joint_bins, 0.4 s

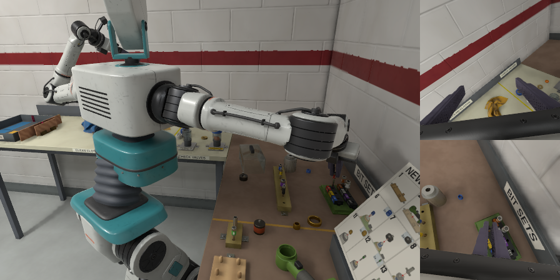R joints 66 86 -78 96 -98 46 10, 518 -507 96, 53 3 -85, 6 -100 0, 8. L joints -28 72 94 131 -96 96 11, 359 482 467, 88 15 -45, 4 -97 -24, 128. Torso joints 327. Base. Camera -379 -713 564, 69 62 -38, 66 -75 -2

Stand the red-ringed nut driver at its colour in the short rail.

127 127 127 127 127 126 128 1 128 128 128 128 128 128 128 255 128 128 128 128
